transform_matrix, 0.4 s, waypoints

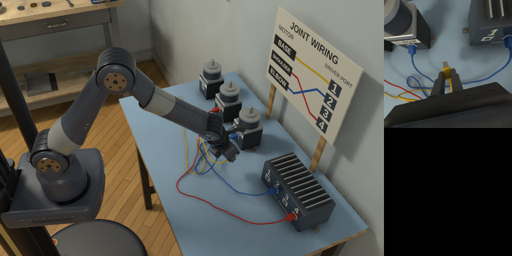R 633 51 91, 38 23 -90, 50 -86 -1, 17. Base. Camera 410 -776 1040, 7 72 -69, 100 -10 1
matrix: 0.778 0.502 0.378 0.633 0.448 -0.865 0.226 0.051 0.441 -0.006 -0.898 0.091; gripper: 0.017
base: 0.000 0.000 0.000

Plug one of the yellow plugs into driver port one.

matrix: 0.858 0.302 0.415 0.678 0.271 -0.953 0.132 -0.035 0.436 0.000 -0.900 0.066; gripper: 0.000
